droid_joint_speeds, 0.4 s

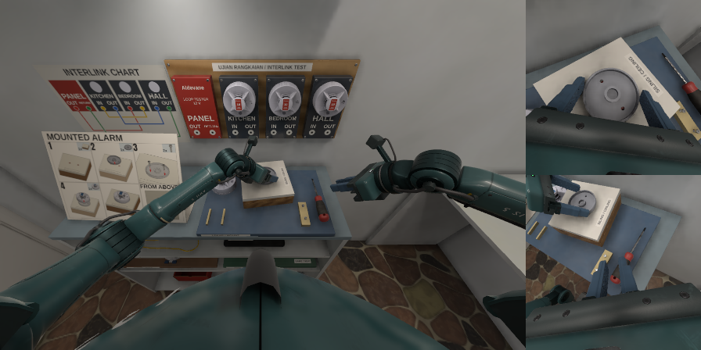R joints 46 75 -55 129 -113 50 15, 438 -217 980, 51 42 -75, 64 -77 0, 18. L joints 44 17 -54 90 -145 60 14, 573 -11 899, 54 -45 -71, -64 -77 0, 89. Torso joints 420. Base. Head -1 45. Camera 111 -1 1350, 71 -1 -71, -1 -100 0

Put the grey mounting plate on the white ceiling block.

[0.00, 0.00, 0.00, 0.00, 0.00, 0.00, 0.00, 0.84, -0.01, 0.00, 0.00, -0.01, 0.05, -0.02, -0.03, 0.25, 0.000, 0.000, 0.000, 0.000, 0.00, 0.00]
